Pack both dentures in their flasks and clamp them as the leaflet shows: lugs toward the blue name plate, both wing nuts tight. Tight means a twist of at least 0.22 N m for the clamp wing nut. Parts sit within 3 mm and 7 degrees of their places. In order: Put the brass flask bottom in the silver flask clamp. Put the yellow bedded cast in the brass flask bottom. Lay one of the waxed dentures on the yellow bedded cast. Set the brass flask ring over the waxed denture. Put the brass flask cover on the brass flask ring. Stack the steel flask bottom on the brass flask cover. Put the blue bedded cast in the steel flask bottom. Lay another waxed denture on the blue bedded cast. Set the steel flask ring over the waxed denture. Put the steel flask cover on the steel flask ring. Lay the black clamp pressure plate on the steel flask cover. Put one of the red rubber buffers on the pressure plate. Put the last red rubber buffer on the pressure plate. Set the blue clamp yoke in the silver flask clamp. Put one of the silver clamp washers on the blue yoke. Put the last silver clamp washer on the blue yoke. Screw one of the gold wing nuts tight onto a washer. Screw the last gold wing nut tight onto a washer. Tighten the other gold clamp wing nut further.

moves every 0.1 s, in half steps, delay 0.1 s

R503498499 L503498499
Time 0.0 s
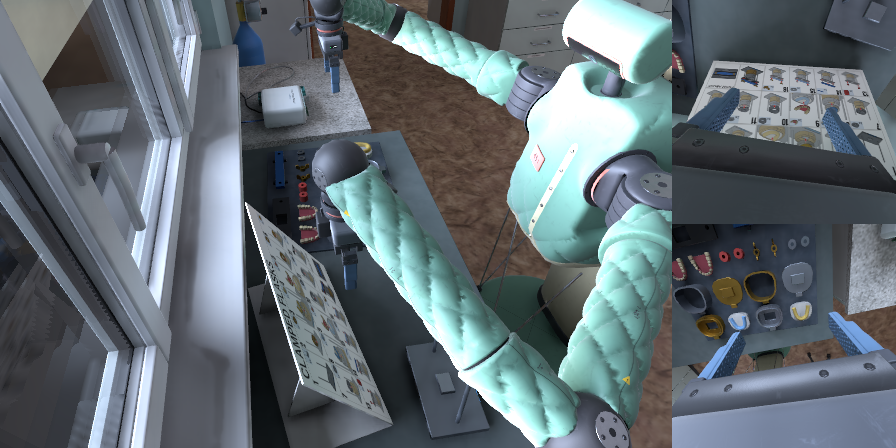C544 R488646544500600500483500598110e540646645 L495662395500600500517500402110e576660315

R503494499 L503496499
R503488499e492496493 L503490499e492496504
R503480499e494486494 L502480501e492486504
R504472499e493478496 L502472501e494478504
R504464501e493470496 L504464499e494472504
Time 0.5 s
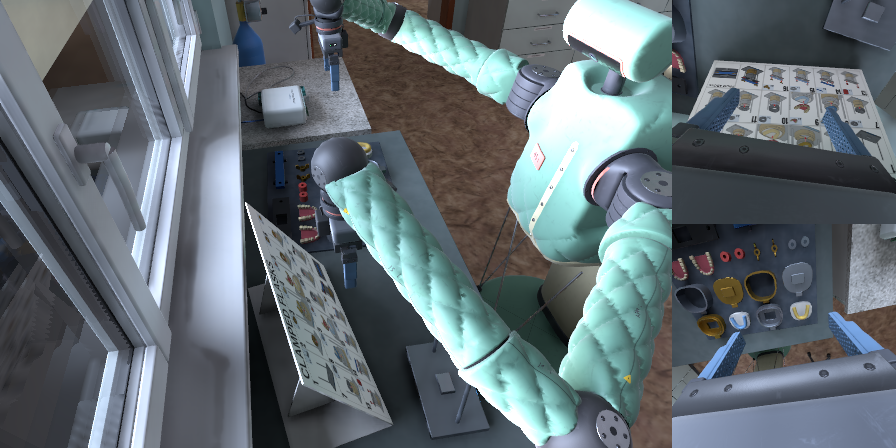C544 R488644544500600500483500598110e540643645 L495660395500600500517500402110e576657315

R503456499e493460496 L503456499e494464504
R503450499e494454494 L503450499e494456504
R503444499e491456491 L503444499e492456506
R503442499e489458490 L503442499e489458507
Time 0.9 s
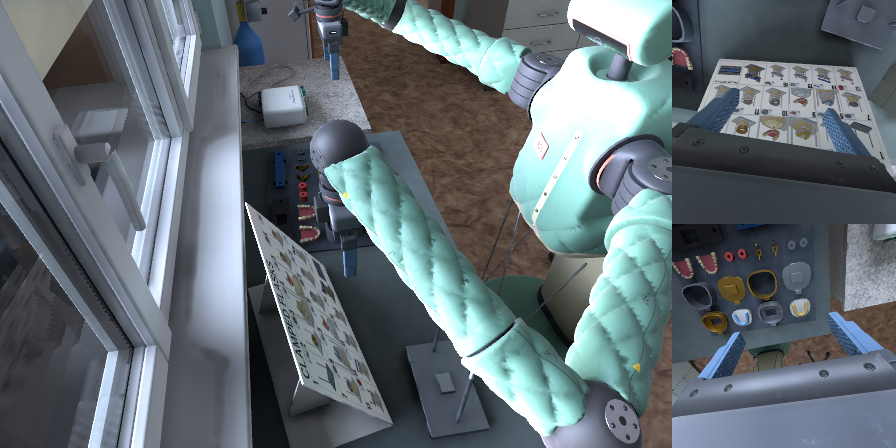C544 R488635544500600500483500598110e540634645 L496651395500600500517500402110e576648315

R503444499e491456491 L502444501e490456505
R503454499e492462493 L502456501e492462504
R502454501e492462493 L503456499e494464504
R503456499e492462493 L503456499e493462502
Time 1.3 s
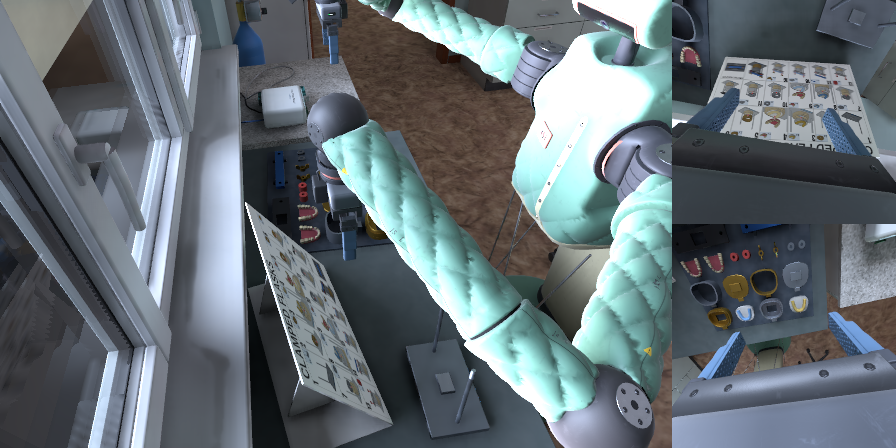C544 R488625544500600500483500598110e539625645 L495641395500600500517500402110e576639315

R503456499e494460494 L503456499e493460502
R503456499e492462493 L503456499e492464506
R503456499e492462493 L503456499e492464504
R503454499e492460493 L503454499e492462506
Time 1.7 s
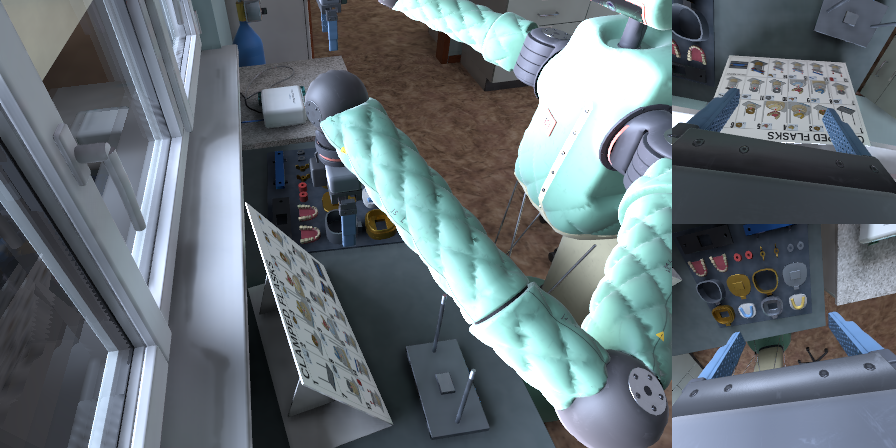C544 R488616544500600500483500598110e539616645 L495632395500600500517500402110e576630315

R504454499e494460494 L504454499e492462504
R504456499e492464493 L504458501e492466506
R503460499e492466493 L503460499e492466504
R503456499e492464493 L503458499e492464506
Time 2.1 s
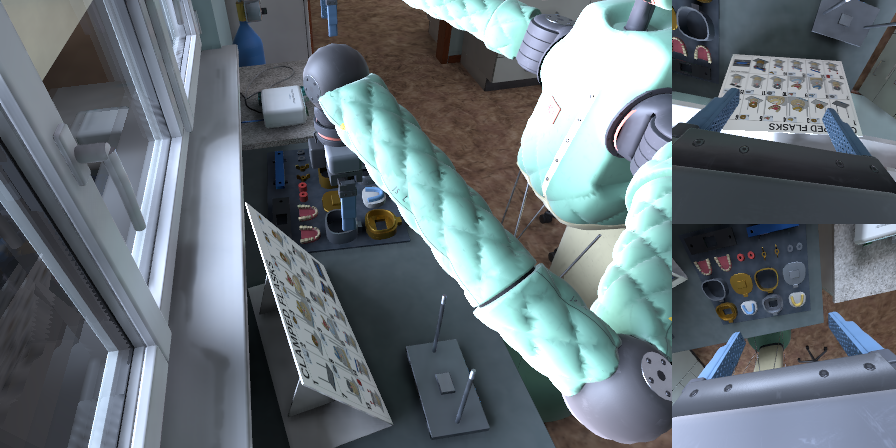C544 R488609544500600500483500598110e539610645 L496625395500600500517500402110e576624315

R503460499e492468493 L503462499e492468504
R503460499e492466493 L502460501e492468506
R503460499e492466493 L503458499e492466506
R504460499e492466493 L503460499e492468506
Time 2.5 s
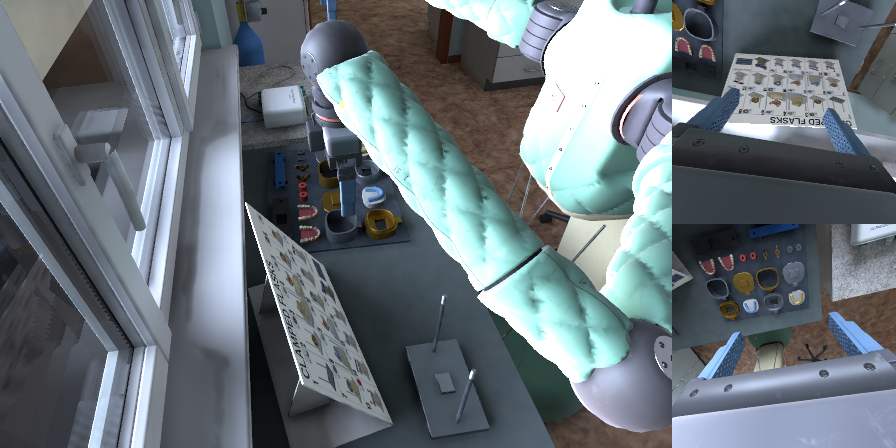C544 R488600544500600500483500598110e540600645 L495616395500600500517500402110e576614315

R504460499e492466493 L504462499e492468504
R503456499e492464493 L504458499e492464506
R503460499e492466493 L503460499e492468506
R503462499e492468493 L503462499e492468506
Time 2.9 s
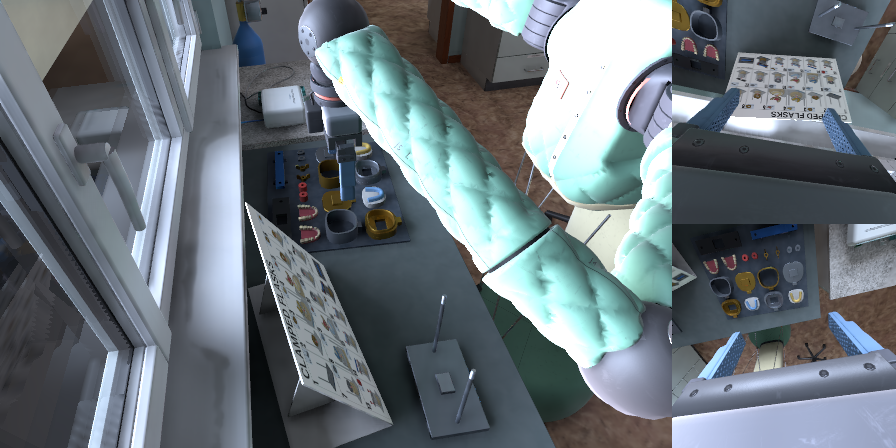C544 R488592544500600500483500598110e540592645 L496608395500600500517500402110e576606315

R503464499e492470493 L502464501e492468504
R503462499e490470492 L503462499e492470506
R504458499e490466492 L503458499e492468506
R504452499e492458493 L504452499e492460506
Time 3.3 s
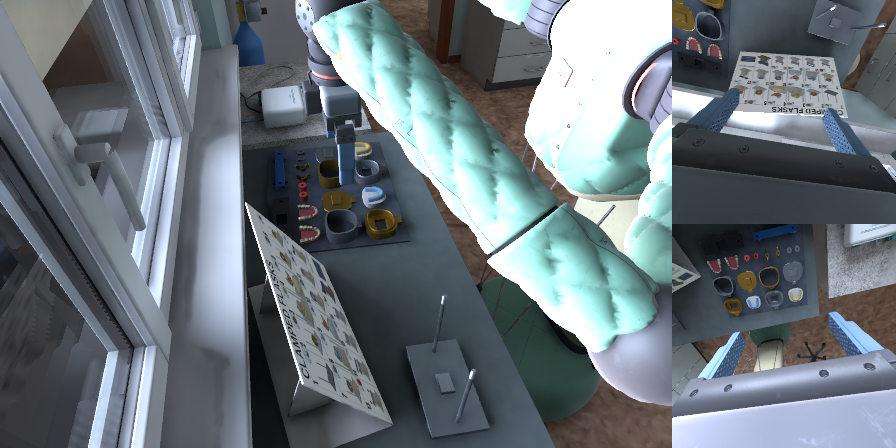C544 R488586544500600500483500598110e540587645 L495601395500600500517500402110e576600315

R504454499e492460493 L504456499e492462506
R503454499e490460492 L504454499e492462506
R503452499e490458492 L503454499e492460506
R503456499e492458493 L503456499e494458504
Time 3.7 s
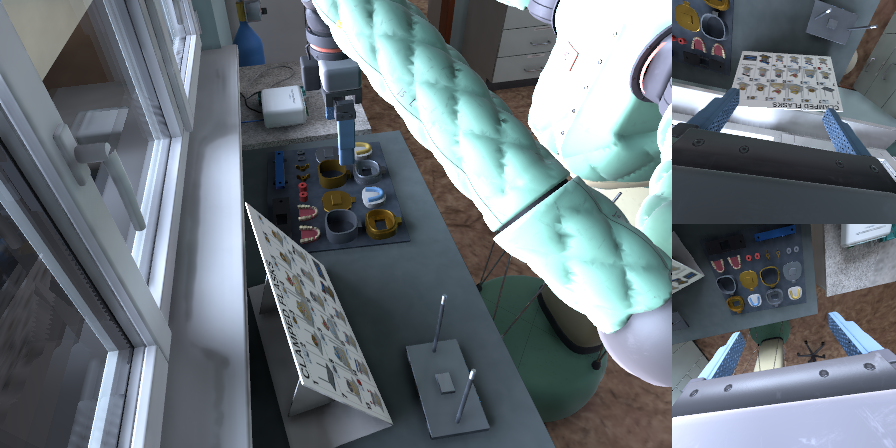C544 R488577544500600500483500598110e540578645 L496593395500600500517500402110e576592315

R503464499e493464496 L503466499e494466504
R503472499e492474493 L503472499e492474504
R503482499e492486493 L503482499e491488503
R503490499 Le492498506
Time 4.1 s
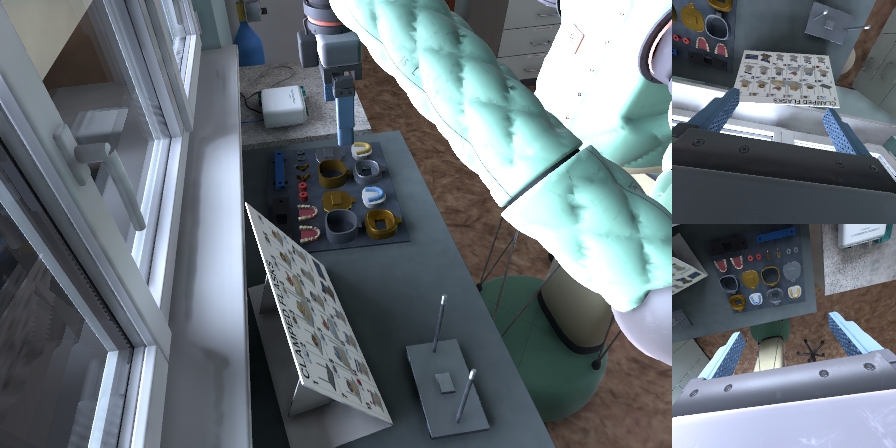C544 R488570544500600500483500598110e540569646 L496585395500600500517500402110e576583314

R503492499 L502494501
hold
hold
hold
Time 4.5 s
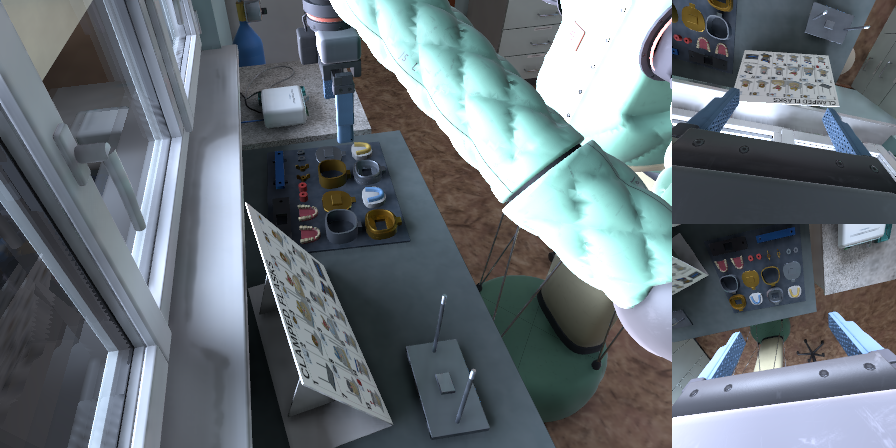C544 R488569544500600500483500598110e540569646 L495585395500600500517500402110e576583314

L504498501
L498516512
L491548533498498499500
L485586558494498498500
L482622587494498500500e446544543
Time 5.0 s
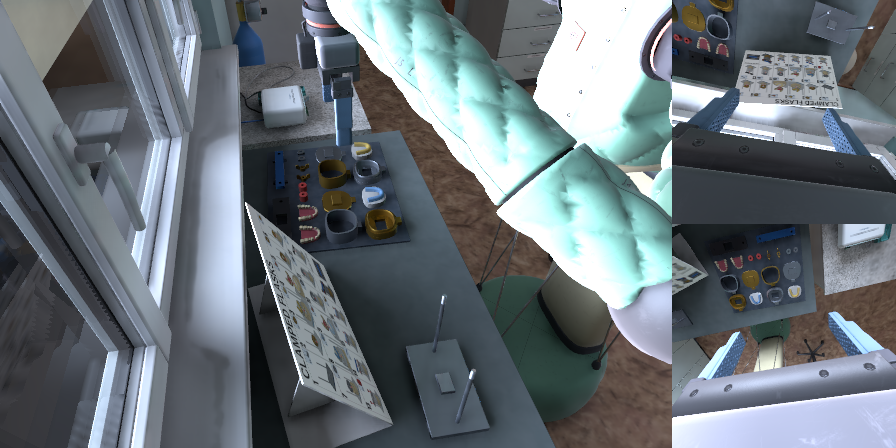C544 R488569544500600500483500598110e540569646 L494591400501600499518499402110e572587317

L487656609494498500500e441558550
L500678626494498500500e435572561
L520694642496500501500e435584569
L540700651499502502500e439592575
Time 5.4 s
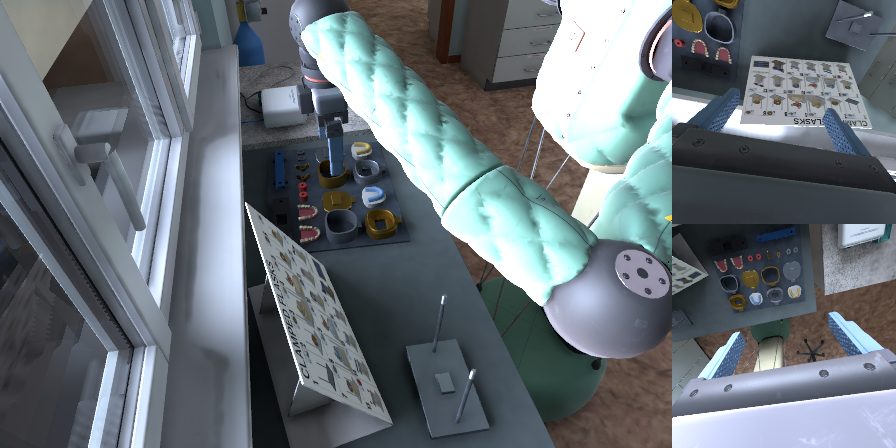C544 R488569545500600500483500598110e540569646 L491625423502600494520493402110e561600328

L561696651501504503500e447596575
L576680644503506503500e456596576
L591662638508508503500e464592575
L592636622510508501500e474582565
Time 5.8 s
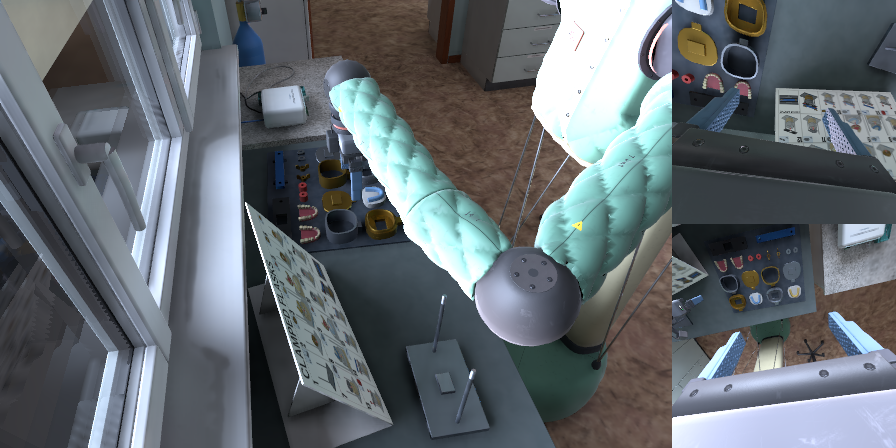C544 R488569545500600500483500598110e540569645 L504665454500600494517494402110e551619343

L583604598508506501500e482568555
L567574571506504500500e488552542
L546544545506502500500e493532527
L523518518
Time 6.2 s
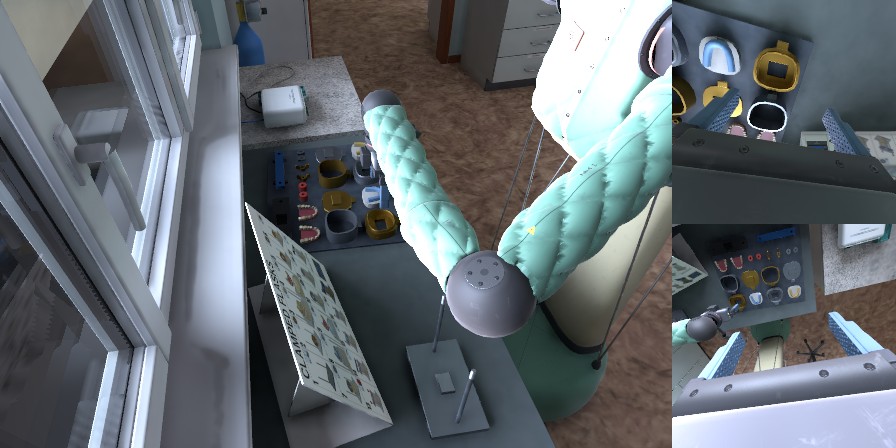C544 R488569545500600500483500598110e540568645 L519685473500600499513499401110e548629351

L509502503
hold
L503498499
hold
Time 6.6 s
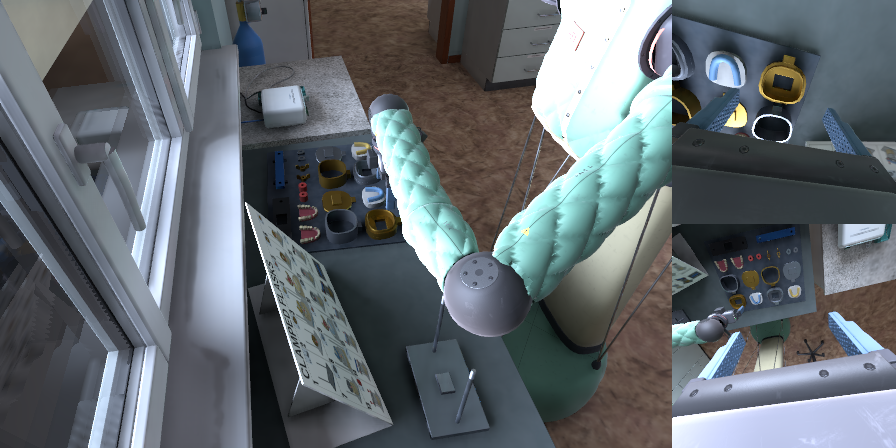C544 R488569544500600500483500598110e540569645 L521687474500600500513500401110e548629352

hold
L503496499
L505494497
hold
hold
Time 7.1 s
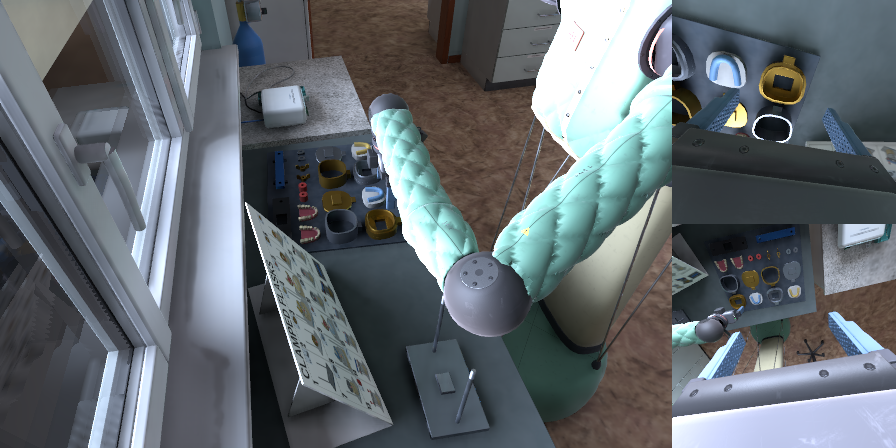C544 R488569545500600500483500598110e540569645 L521686474500600500513500401110e549629351

hold
L503518499500502500497
L502540501
L503556499
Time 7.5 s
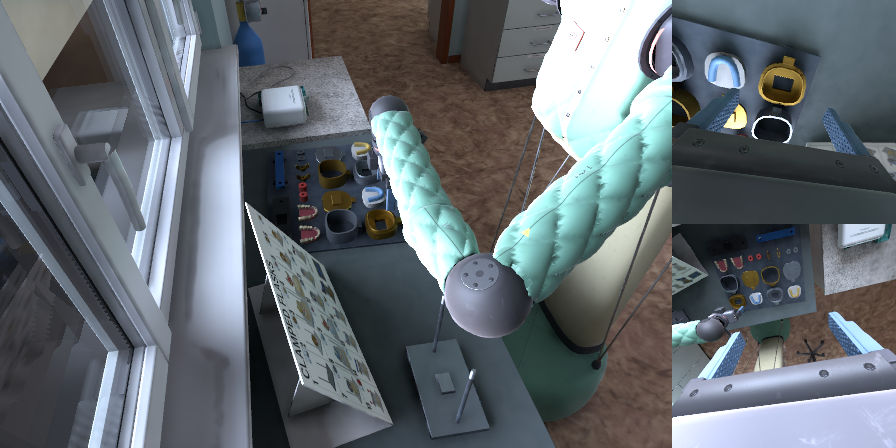C544 R488569545500600500483500598110e540569645 L521690474500600500512500401107e549632352

L501560498
L503560499
L503560499
L503560499e508526509
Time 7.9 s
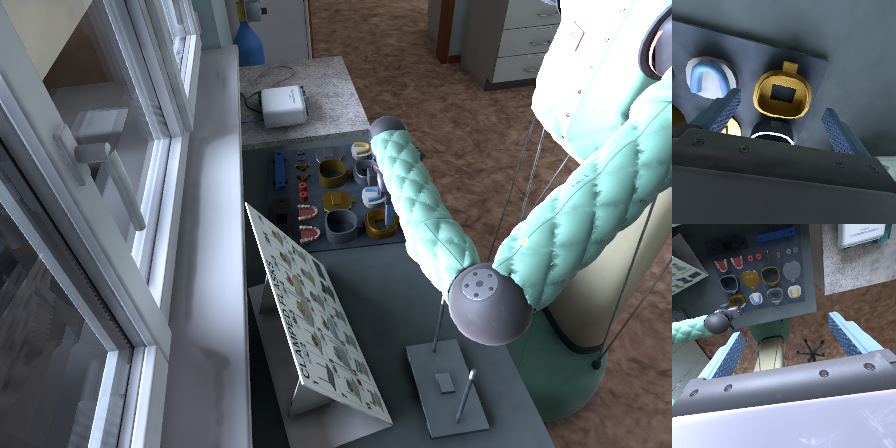C544 R488569545500600500483500598110e540569645 L521703474500600500512500401107e552638353

L503558499e506522508
L501546498
L503536499
L503516499
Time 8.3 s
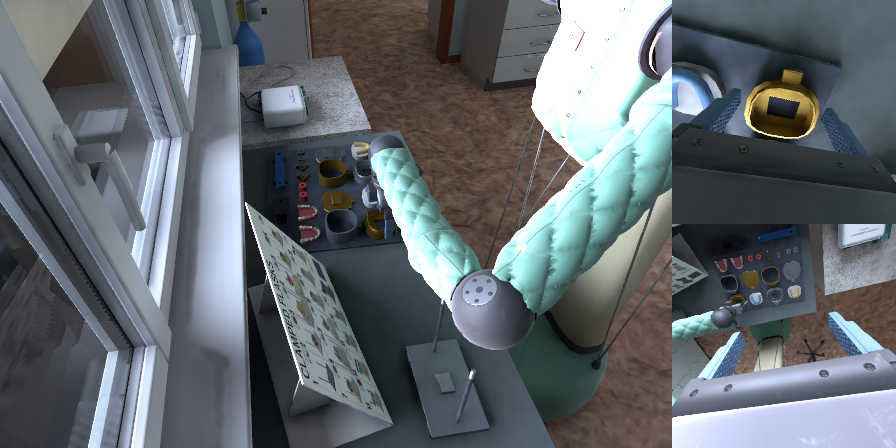C544 R488569545500600500483500598110e540569645 L521714474500600500512500401107e553642354

hold
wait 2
L501496498500500500460
L501498498500500500460
L503498499500500500460
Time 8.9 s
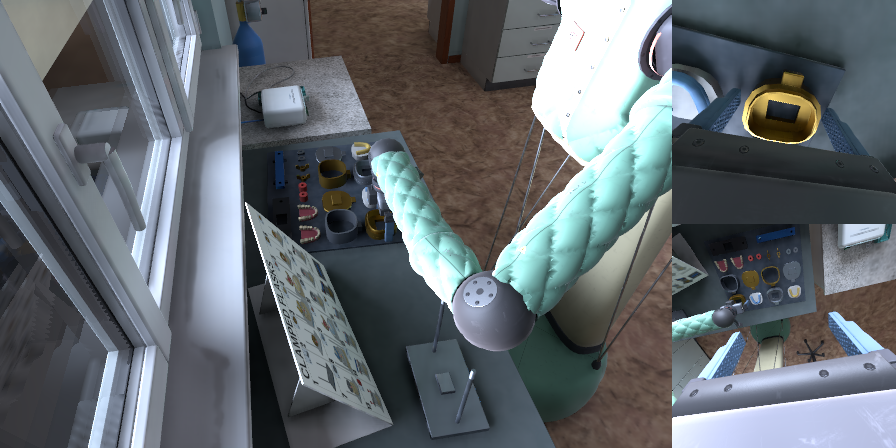C544 R488569545500600500483500598110e540569645 L521715474500600500512500401107e553643354

L503498499500500500460
L503498499500500500490
L503498499500500500490
L503498499500500500490
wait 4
L503468497
L505436491
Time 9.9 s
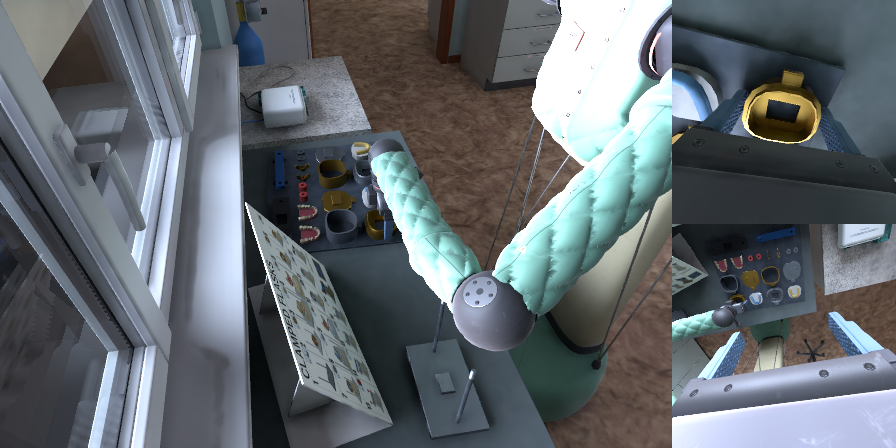C544 R488569545500600500483500598110e540569645 L521715474500600500512500401093e554643354

L506410470e498454470
L513402448e511446449
L517410423e529448432
L520424408e546452420
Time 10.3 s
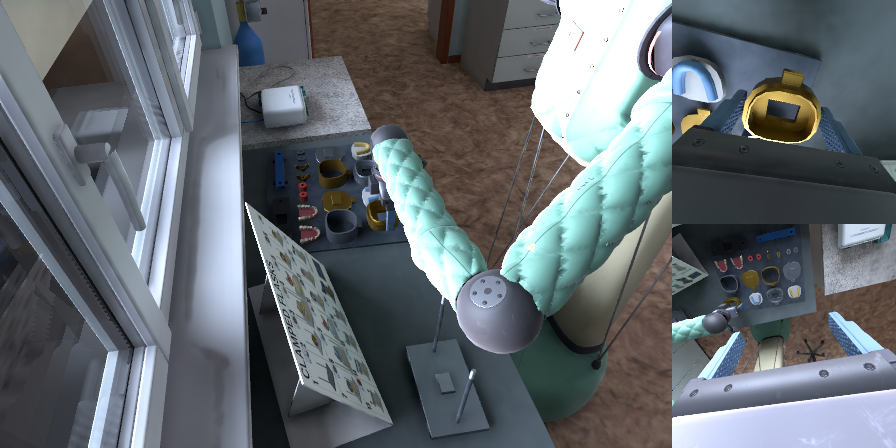C544 R488569545500600500483500598110e540569645 L522701469500600500512500401093e554635347

L522440402500498500500e555454419
L521440399e561452417
L523440400e564450422
L521438399e570448422
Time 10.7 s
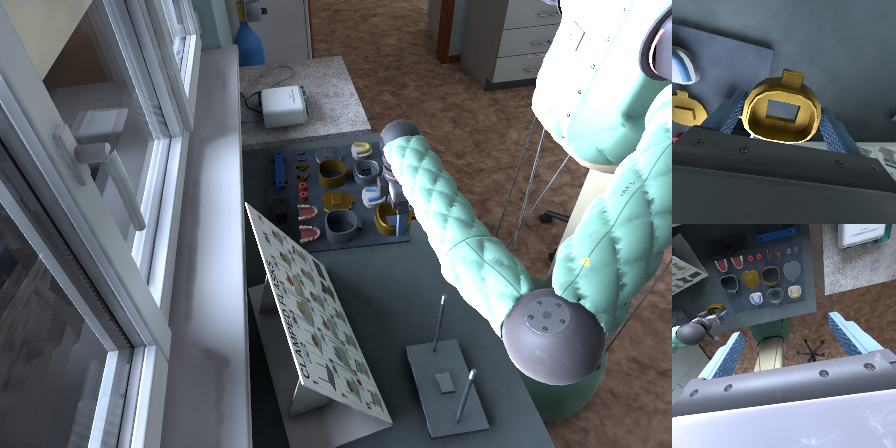C544 R488569544500600500483500598110e540569645 L526688450500600500513500401093e566625330

L521438399e575448426
L521440399499498502500e580450430
L523440400e583452435
L522440398500498500500e588452439
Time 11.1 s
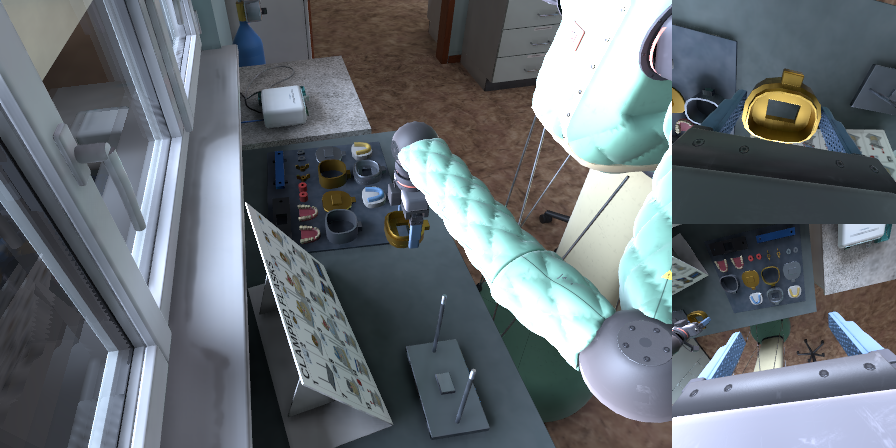C544 R488569545500600500483500598110e540569646 L531675427500600500513500401093e587612311

L521440399e587452447
L521440399e592456451
L522442398e598456453
L523448400e596458460
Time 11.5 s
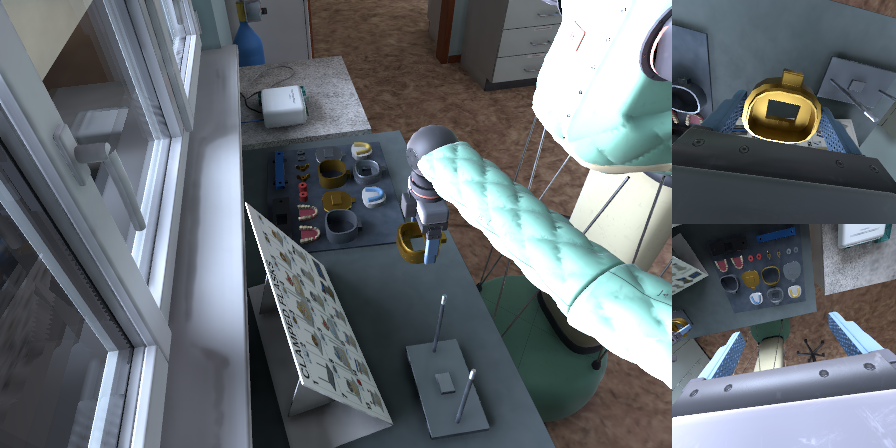C544 R488569544500600500483500598110e540569646 L535664406500600500514500401093e608603300

L522454396499498502500e600462466
L523462394e600466472
L522474389e601468477
L524484392498498499500
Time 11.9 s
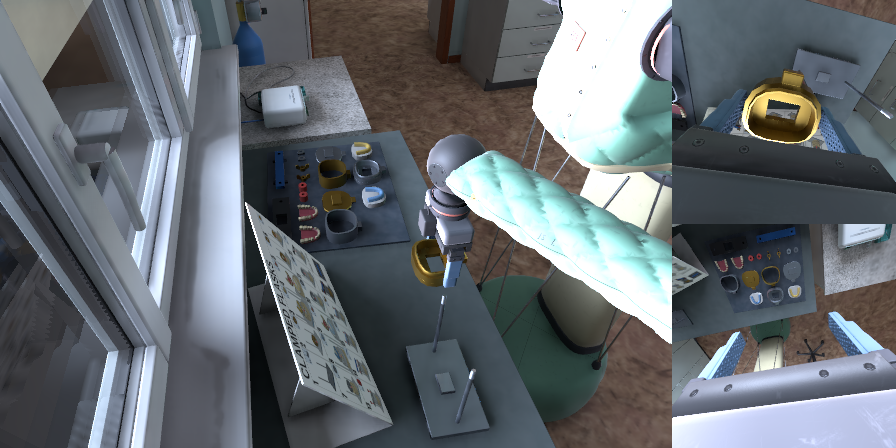C544 R488569544500600500483500598110e540569646 L540657385500600501514501401093e631595293

L522494396
L520502410
L515516437
L510524465
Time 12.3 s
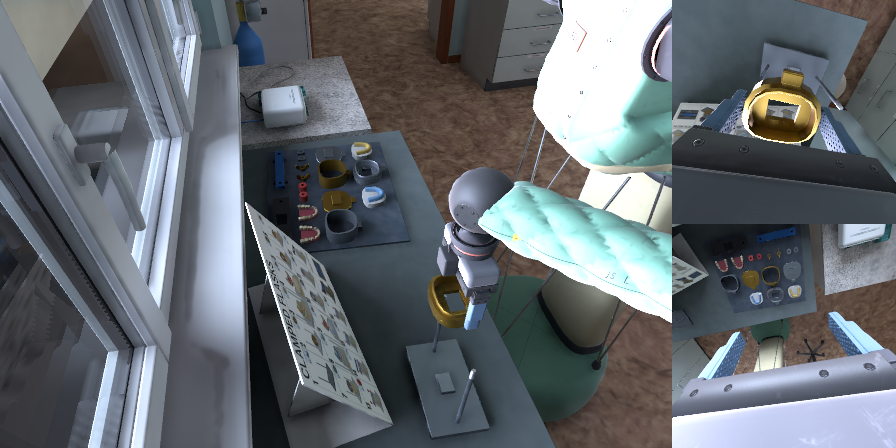C544 R488569544500600500483500598110e540569645 L544658364500600500515500401093e648591292

L506516489
hold
L501492503
hold
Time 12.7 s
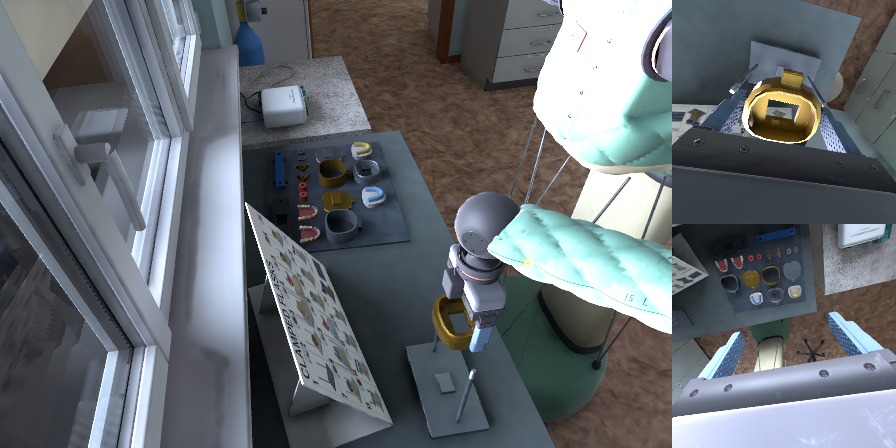C544 R488569544500600500483500598110e540569645 L545662361500600500515500401093e649591292

hold
hold
L501492504
L500492506
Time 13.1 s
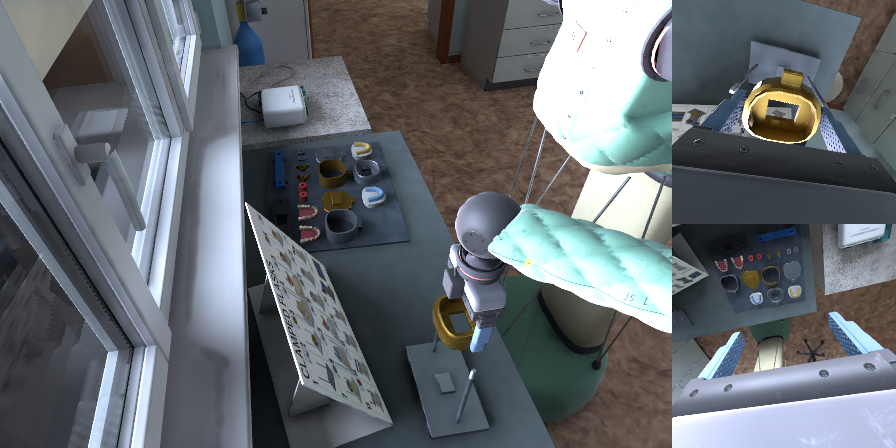C544 R488569544500600500483500598110e540569645 L545662361500600500515500401093e649591292

hold
hold
hold
L506522500
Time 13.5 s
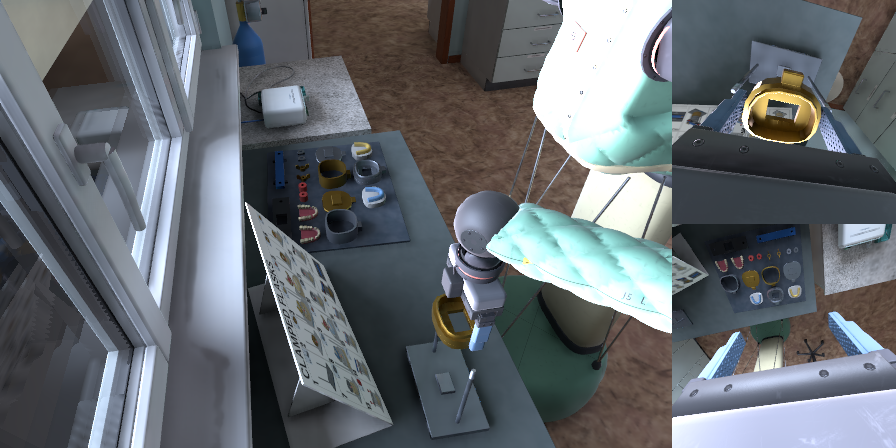C544 R488569544500600500483500598110e540569645 L545662362500600500515500401093e649592292

L508556501
L506586500
L502598501
L502608501e467526504
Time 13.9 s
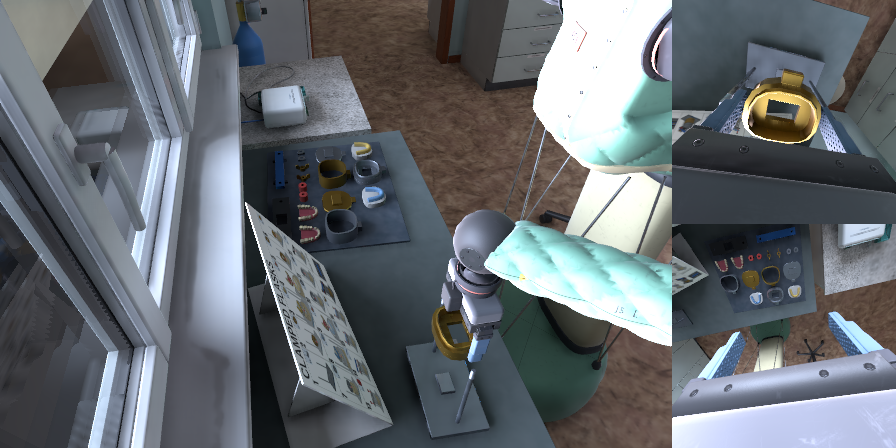C544 R488569544500600500483500598110e540569645 L545675361500600500515500401093e647595292

L503606503
L503602503
L503594503
L503574503
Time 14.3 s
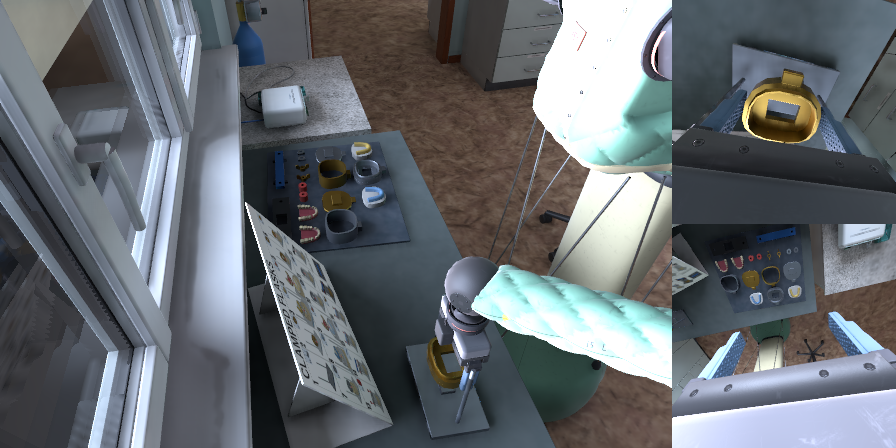C544 R488569544500600500483500598110e540569645 L545699361501600500515500401093e642601293

L503550503
L501524503
hold
hold
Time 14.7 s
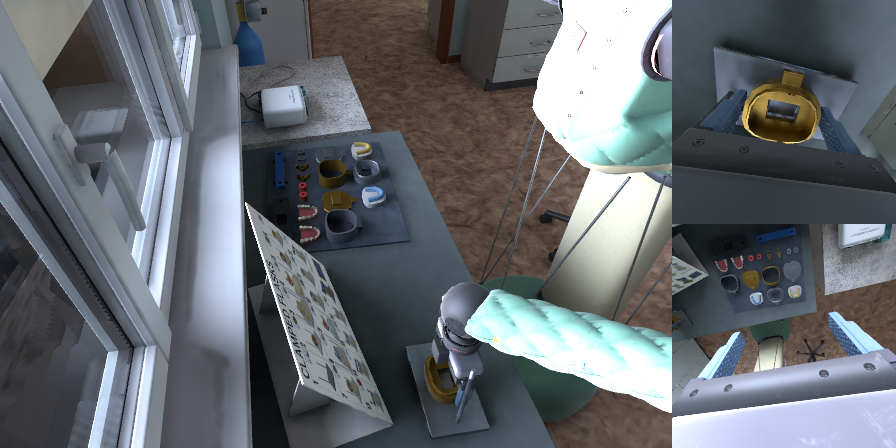C544 R488569544500600500483500598110e540569645 L545709361500600500515500401093e640604293

hold
hold
L501494503
L499496502
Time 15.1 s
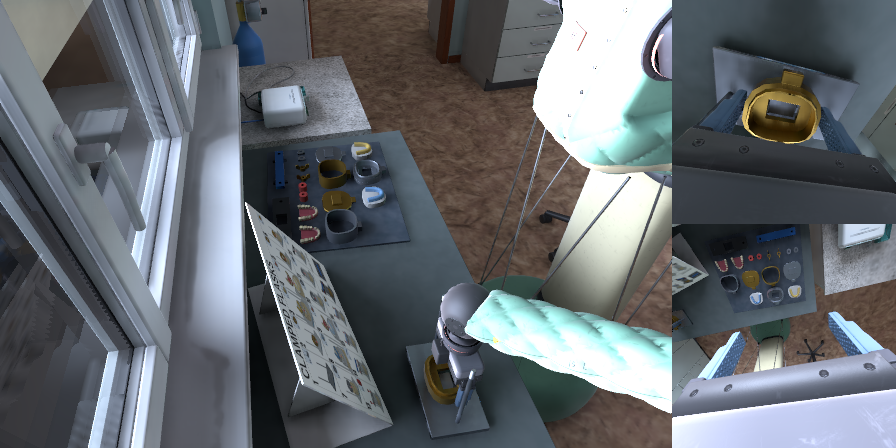C544 R488569544500600500483500598110e540569645 L545709361500600500515500401093e640604293

L499504502
L501510503
L501508503
L504504501
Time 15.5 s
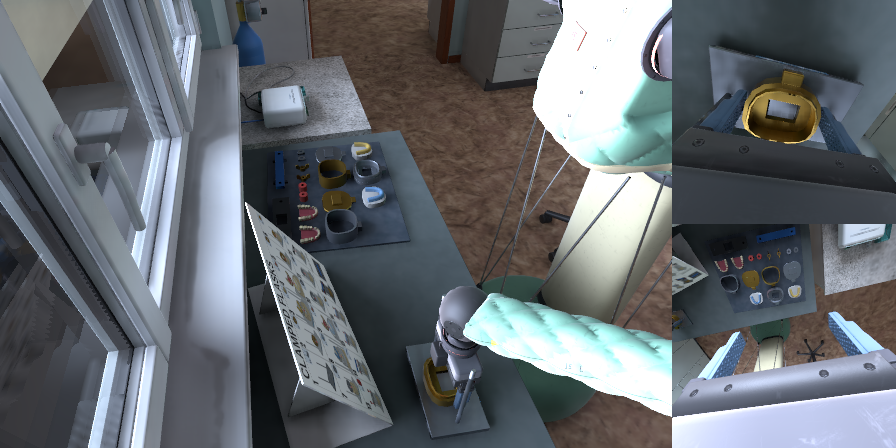C544 R488569544500600500483500598110e540569645 L545712361500600500515500401093e639606294

hold
hold
hold
L503498503500500500514
L503498503500500500505
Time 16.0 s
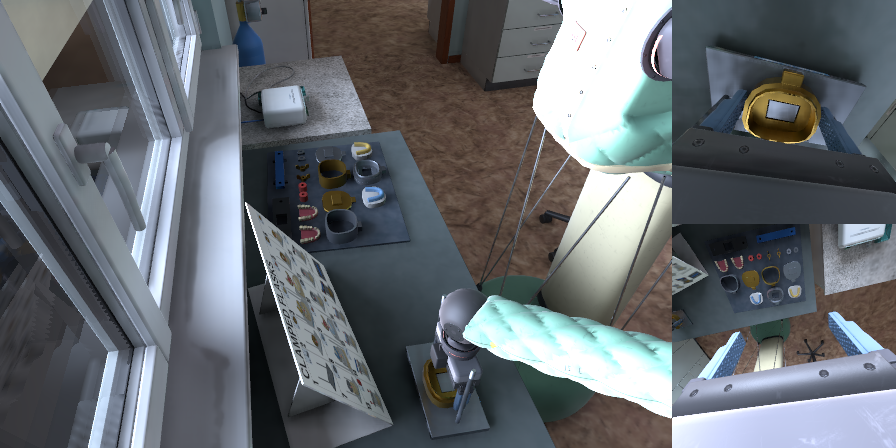C544 R488569544500600500483500598110e540569645 L545713361500600500515500401093e639606294

hold
hold
hold
hold
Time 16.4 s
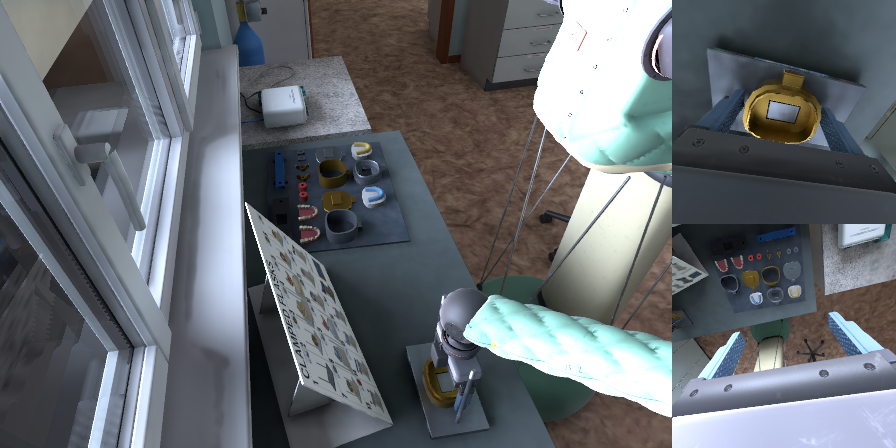C544 R488569544500600500483500598110e540569645 L545713362500600500515500401098e639606294

hold
L502496501
L502490501
L502480501
L502470501
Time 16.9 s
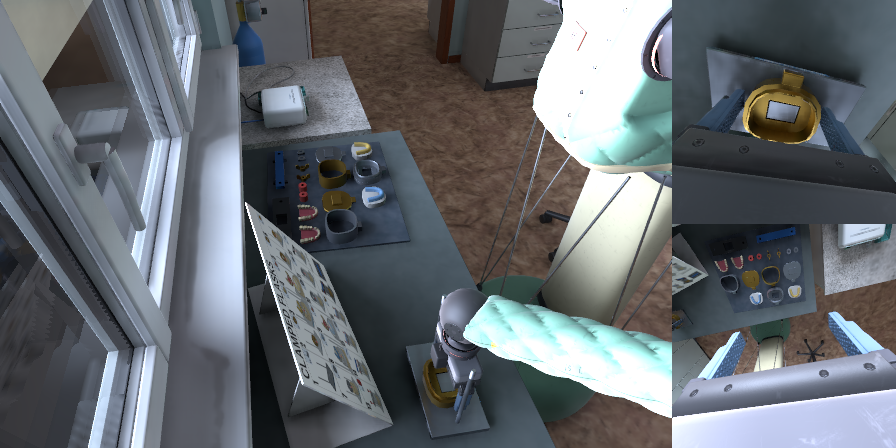C544 R488569544500600500483500598110e540569645 L545712361500600500515500401098e639605294

L501464503
L501468503
hold
hold
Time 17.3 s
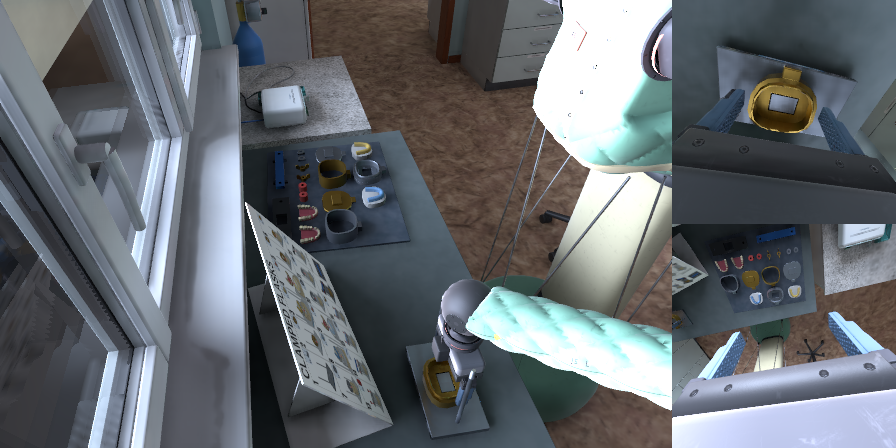C544 R488569544500600500483500598110e540569645 L545706362500600500515500401098e641604293

hold
hold
hold
L522488503500500500474
L546480509
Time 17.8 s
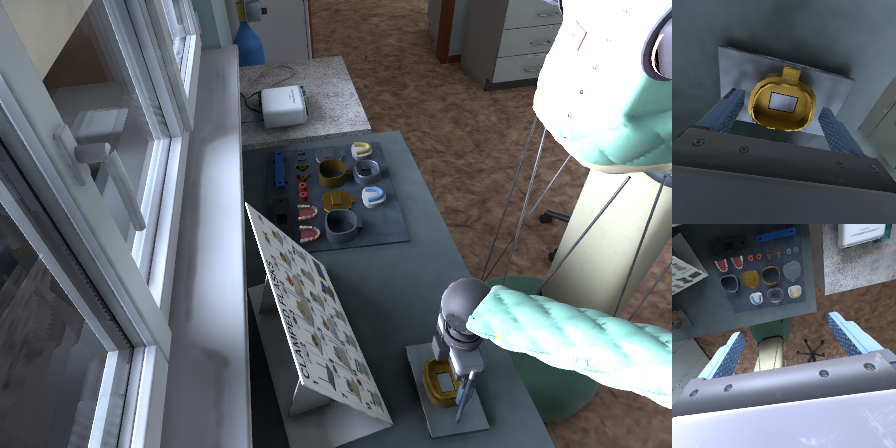C544 R488569544500600500483500598110e540569645 L546706362500600500515500401098e642603293

L577480515
L594486527
L583490549
L554490573e483508501
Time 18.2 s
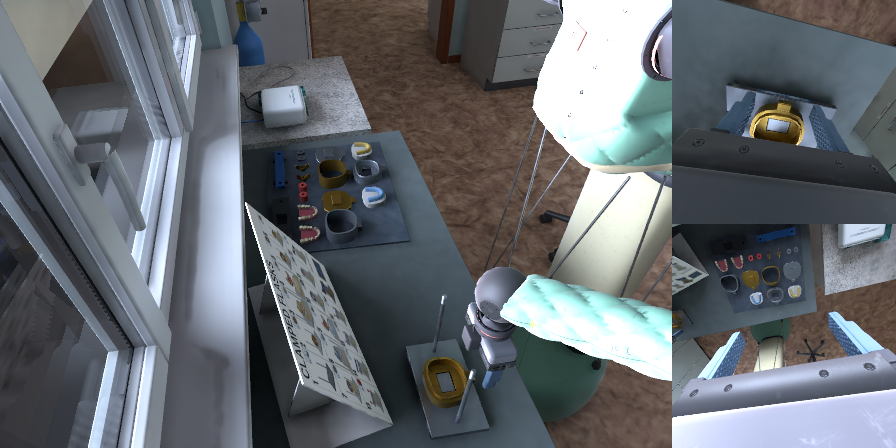C544 R489568544500600500483500598110e540569645 L563703367500600500515500401072e652599292

L513492593
L483492608
L470492616
L468492616
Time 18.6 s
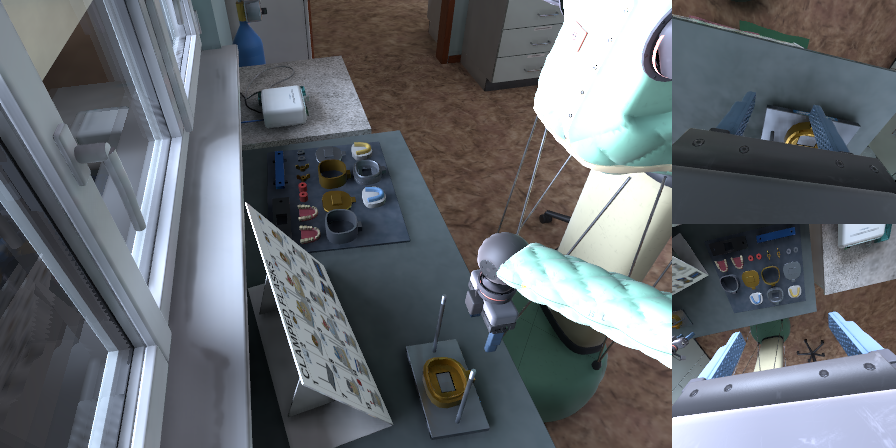C544 R488569544500600500483500598110e539569645 L561702388500600500515500401072e636608294

L470492614e376560537
L472492615e372554543
L469492616
L468492616
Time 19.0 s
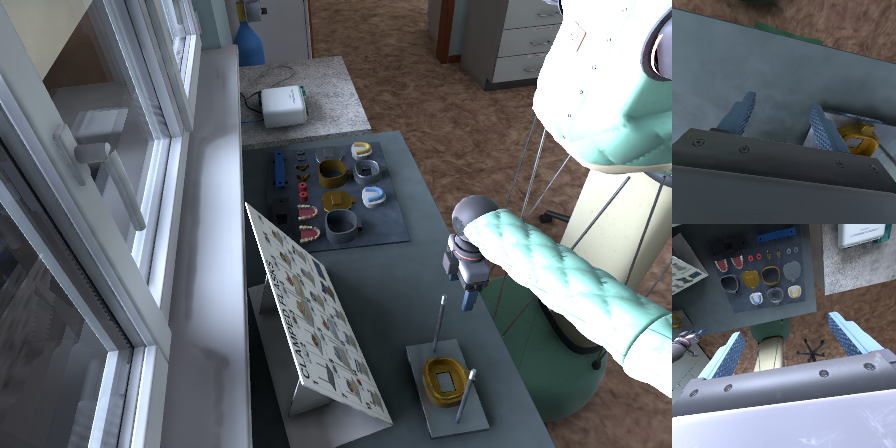C544 R488569544500600500483500598110e540569645 L555701411500600500515500401072e611619302

L468492616
L466492615e378548575
L468494616502502501500e382542581
L468492614
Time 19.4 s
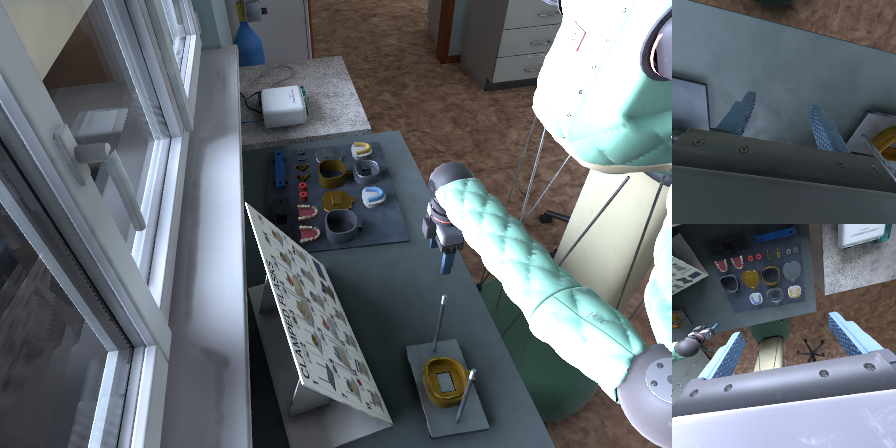C544 R488569544500600500483500598110e540569645 L547700435500600500515500401072e587629317

L471492613
L470492610
L469494612e405532601
L469494612e411526603
